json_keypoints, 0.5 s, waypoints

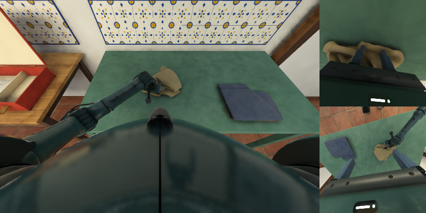R 401 -111 1332, 0 0 -100, 0 100 0, 110. L 551 39 822, 41 -12 -91, 31 95 1, 46. Base. Head 0 58. Camera 98 0 1367, 53 0 -85, 0 -100 0
{"right": {"points": [401.2, -111.6, 1451.5, 401.0, -176.4, 1331.5, 401.4, -46.4, 1331.6]}, "left": {"points": [502.3, 52.8, 930.6, 561.1, 69.7, 822.3, 541.0, 7.3, 821.4]}, "base": [0.0, 0.0, 0.000], "head": [0.002, 1.011]}

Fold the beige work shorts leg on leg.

{"right": {"points": [401.3, -111.6, 1451.5, 401.2, -176.5, 1331.4, 401.6, -46.5, 1331.6]}, "left": {"points": [503.1, 52.0, 923.4, 562.0, 68.9, 815.1, 541.8, 6.5, 814.3]}, "base": [-0.2, -0.2, 0.000], "head": [0.002, 1.010]}
